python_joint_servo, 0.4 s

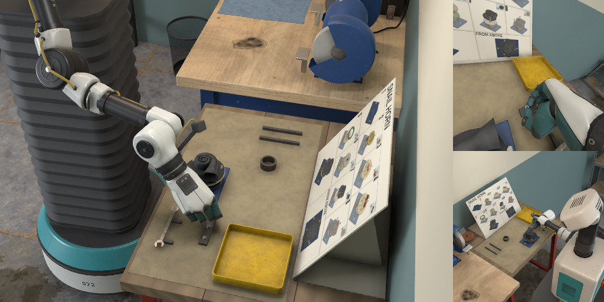R joints 20 34 59 26 -42 41, 527 -553 21, 27 24 -93, 67 -74 0, 0, tips 17 35 106, 19 54 107, 6 44 68, -10 41 60, -21 40 55. Torso joints 450. Base. Camera 726 -1465 1010, -14 75 -65, 98 18 0
arm.servo_j([0.344, 0.595, 1.033, 0.457, -0.732, 0.716])
arm.gripper.move(0.000)
arm.move_thumb(0.017, 0.035, 0.106)
arm.move_index(0.019, 0.054, 0.107)
arm.move_middle(0.006, 0.044, 0.068)
arm.move_ring(-0.010, 0.041, 0.060)
arm.move_little(-0.021, 0.040, 0.055)
torso.move(0.450)
base.move(0.000, 0.000, 0.000)

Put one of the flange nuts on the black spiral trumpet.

arm.servo_j([0.339, 0.604, 1.054, 0.460, -0.749, 0.724])
arm.move_thumb(0.018, 0.038, 0.106)
arm.move_index(0.019, 0.052, 0.106)
arm.move_middle(0.006, 0.044, 0.069)
